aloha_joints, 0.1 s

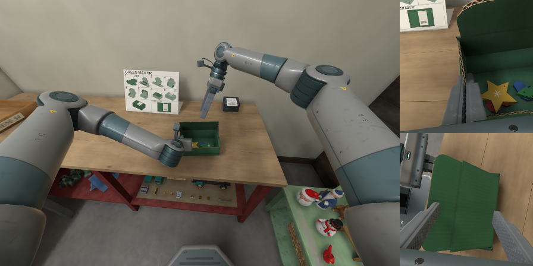R joints 98 16 -92 62 -59 89 -40, 682 -18 228, -26 34 -90, 96 0 -28, 92. L joints 91 26 -119 128 -161 91 118, 637 97 96, 84 1 -54, 2 -100 1, 2. Torso joints 669. Base. Head 0 43. Camera 140 0 599, 73 0 -69, -1 -100 0
[1.589, 0.447, -2.069, 2.236, -2.816, 1.585, 2.061, 0.02, 1.703, 0.280, -1.599, 1.085, -1.026, 1.560, -0.703, 0.72, 0.669, 0.000, 0.000, 0.000, -0.006, 0.751]

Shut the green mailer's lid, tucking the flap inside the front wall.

[1.588, 0.448, -2.069, 2.236, -2.819, 1.583, 2.063, 0.00, 1.694, 0.299, -1.601, 1.137, -1.031, 1.541, -0.687, 0.72, 0.669, 0.000, 0.000, 0.000, -0.005, 0.751]
